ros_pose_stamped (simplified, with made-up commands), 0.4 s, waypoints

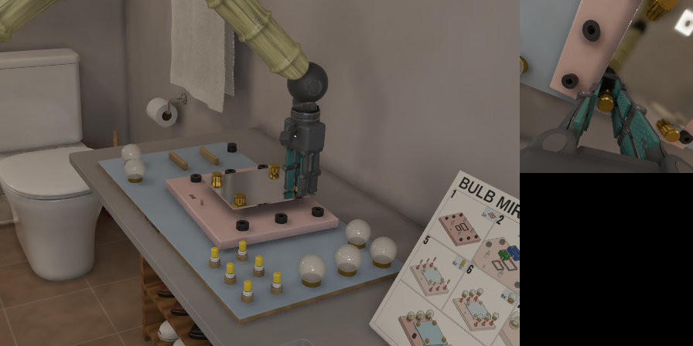R 830 -413 83, 0 0 -100, 5 100 0, 32. Camera -125 -1363 652, 61 70 -38, 76 -65 4
pose: {position: {x: 0.8303, y: -0.4135, z: 0.0833}, orientation: {x: -0.027, y: -1.000, z: 0.000, w: 0.000}}
gripper: {position: 0.0316}

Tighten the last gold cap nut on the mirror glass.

pose: {position: {x: 0.8306, y: -0.4126, z: 0.0844}, orientation: {x: 0.398, y: -0.917, z: 0.001, w: 0.001}}
